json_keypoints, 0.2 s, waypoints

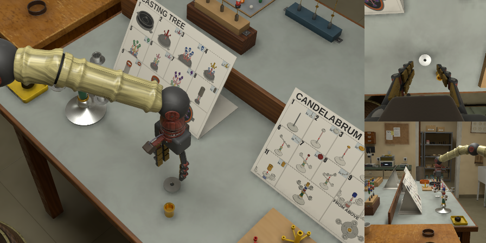R 681 -487 109, 0 1 -100, 16 -99 -1, 68. Camera 201 -1184 1382, 37 50 -78, 81 -58 1
{"arm": {"points": [681.1, -488.2, 229.1, 673.7, -443.4, 109.7, 687.7, -530.4, 108.6]}}

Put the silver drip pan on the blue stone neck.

{"arm": {"points": [680.7, -486.9, 198.6, 674.0, -442.6, 78.9, 688.0, -529.6, 78.4]}}
